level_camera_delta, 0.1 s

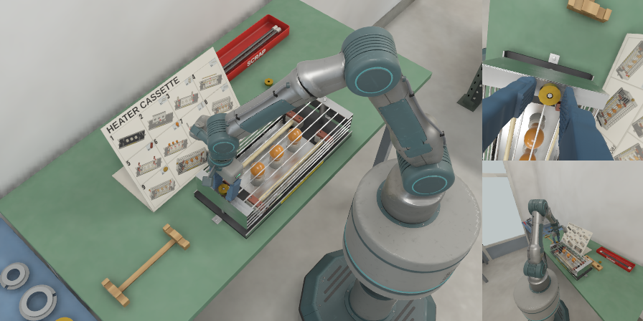R -80 1216 784, -9 99 8, -73 -12 67, 38. Base. Camera 1347, -1 82 58, 100 2 0

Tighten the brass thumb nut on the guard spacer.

R496499492500437501500 B500500500
